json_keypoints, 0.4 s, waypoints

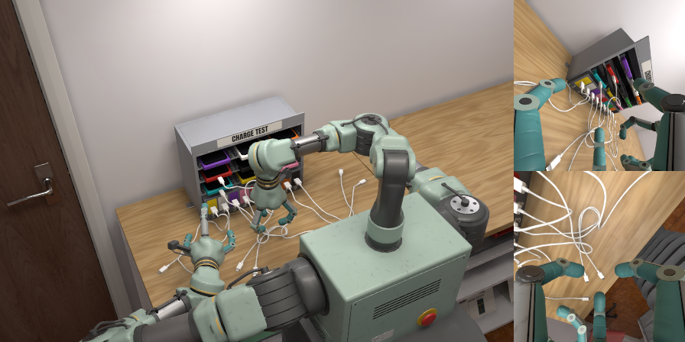R 439 47 120, 0 0 -100, -100 0 0, 48, tips 0 -32 132, 28 16 133, -28 16 132. L 480 208 145, 92 -37 -14, 14 -1 99, 110, tips 0 63 147, 54 -31 146, -54 -31 147. Base. Camera -544 495 1253, 69 -30 -66, -42 -91 -3
{"right": {"points": [439.5, 47.2, 240.4, 472.7, 47.1, 120.3, 405.0, 46.9, 120.6], "thumb": [0.0, -31.5, 132.3], "index": [27.7, 16.2, 132.9], "middle": [-27.5, 16.2, 132.4]}, "left": {"points": [369.3, 252.3, 160.9, 488.7, 207.2, 208.7, 470.5, 209.0, 80.4], "thumb": [0.0, 63.1, 147.0], "index": [54.4, -31.2, 146.4], "middle": [-54.1, -31.3, 146.7]}, "base": [0.0, 0.0, 0.000]}

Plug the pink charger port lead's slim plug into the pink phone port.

{"right": {"points": [386.9, 117.4, 172.3, 416.0, 135.5, 52.3, 357.8, 99.8, 52.3], "thumb": [0.0, -31.6, 132.3], "index": [27.3, 15.8, 133.0], "middle": [-27.8, 16.2, 132.4]}, "left": {"points": [337.8, 325.4, 138.8, 436.4, 256.0, 202.5, 435.4, 256.7, 72.8], "thumb": [0.0, 63.5, 146.8], "index": [54.4, -31.0, 147.1], "middle": [-54.4, -31.5, 146.7]}, "base": [0.0, -0.1, 0.000]}
